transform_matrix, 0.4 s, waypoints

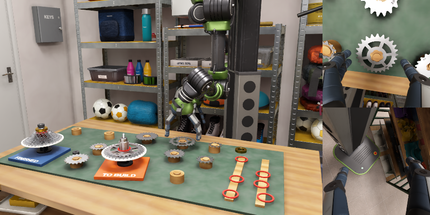R 91 -143 844, -4 56 -82, 63 65 42, 126, tips 0 -75 146, 12 74 147, -12 74 147. L 273 459 963, -1 0 -100, 92 -39 -1, 114, tips 0 66 146, 12 -65 147, -12 -65 147. Base. Camera 427 1541 1352, -6 -97 -24, -100 7 -2
right matrix: -0.775 0.630 -0.041 0.091 0.502 0.655 0.565 -0.143 0.383 0.417 -0.824 0.844; gripper: 0.126; thumb: 0.000 -0.075 0.146; index: 0.012 0.074 0.147; middle: -0.012 0.074 0.147
left matrix: 0.390 0.921 -0.011 0.273 0.921 -0.390 0.002 0.459 -0.003 -0.011 -1.000 0.963; gripper: 0.114; thumb: 0.000 0.066 0.146; index: 0.012 -0.065 0.147; middle: -0.012 -0.065 0.147
base: 0.000 0.000 0.000

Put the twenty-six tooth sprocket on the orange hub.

left matrix: 0.390 0.921 -0.012 0.274 0.921 -0.390 0.004 0.460 -0.001 -0.012 -1.000 0.941; index: 0.012 -0.064 0.147; middle: -0.012 -0.066 0.147
